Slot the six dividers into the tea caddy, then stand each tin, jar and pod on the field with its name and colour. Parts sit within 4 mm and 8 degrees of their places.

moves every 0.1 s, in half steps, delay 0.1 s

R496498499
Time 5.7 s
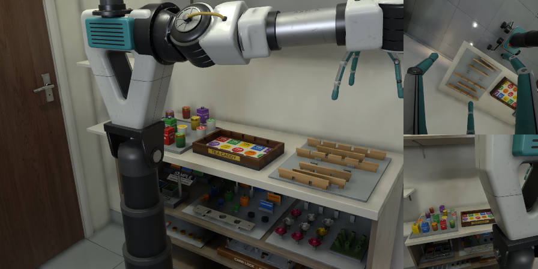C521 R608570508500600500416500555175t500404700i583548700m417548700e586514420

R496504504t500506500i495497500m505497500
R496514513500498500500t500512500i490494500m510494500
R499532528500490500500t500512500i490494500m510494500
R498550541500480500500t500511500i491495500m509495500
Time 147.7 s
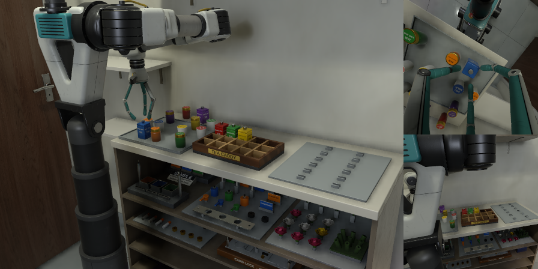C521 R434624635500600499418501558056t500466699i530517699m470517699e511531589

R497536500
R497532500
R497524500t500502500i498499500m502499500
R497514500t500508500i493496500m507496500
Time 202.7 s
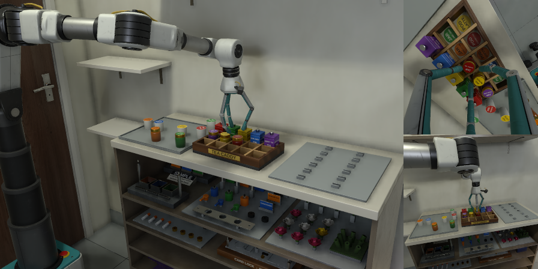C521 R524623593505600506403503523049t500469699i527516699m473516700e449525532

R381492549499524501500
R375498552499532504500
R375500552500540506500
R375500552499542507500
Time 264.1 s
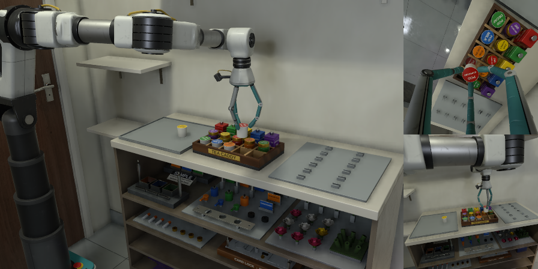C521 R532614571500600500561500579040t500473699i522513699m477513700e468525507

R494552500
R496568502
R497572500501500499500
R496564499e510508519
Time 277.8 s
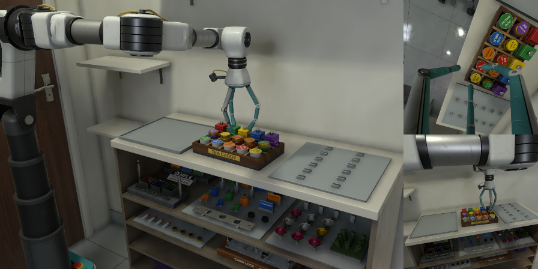C521 R528612561500600500568500573060t500464700i532518700m468518700e462524497

hold
hold
hold
hold
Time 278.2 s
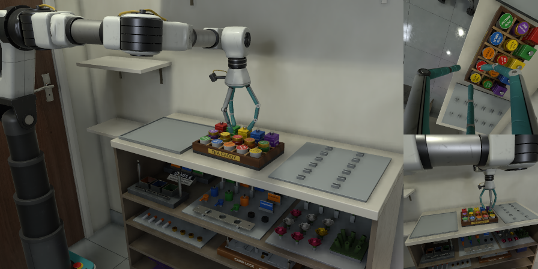C521 R528612561500600500568500573060t500464700i532518700m468518700e462524497

done
